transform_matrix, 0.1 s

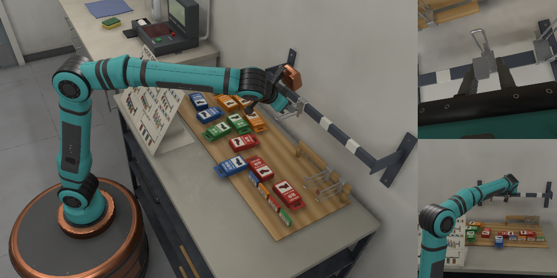R 656 -573 299, 74 -19 -64, 26 97 1, 32. Base. Camera -208 -1056 1031, 51 51 -69, 72 -69 3
matrix: -0.620 0.261 0.740 0.656 0.175 0.965 -0.194 -0.573 -0.765 0.009 -0.644 0.299; gripper: 0.032
base: 0.000 0.000 0.000

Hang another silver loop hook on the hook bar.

matrix: -0.620 0.260 0.740 0.650 0.175 0.965 -0.193 -0.571 -0.765 0.009 -0.644 0.307
